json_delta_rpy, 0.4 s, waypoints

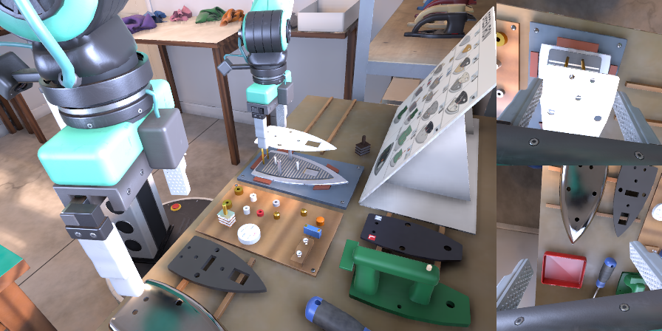R 384 -601 1041, 0 0 -100, 0 100 0, 110. L 438 -183 893, -1 1 -100, 35 94 0, 80. Base. Camera 527 -794 1254, -20 79 -58, 98 17 -11

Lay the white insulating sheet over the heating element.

{"right": {"position": {"x": 0.0, "y": 0.1, "z": 0.2}, "rotation": {"roll": -0.1, "pitch": -0.1, "yaw": 0.0}}, "left": {"position": {"x": -2.9, "y": -6.6, "z": -18.0}, "rotation": {"roll": -0.5, "pitch": 0.2, "yaw": 0.5}, "grip": 0.70}, "base": {"forward": 0.3, "left": -0.2, "turn_left": 0.0}}
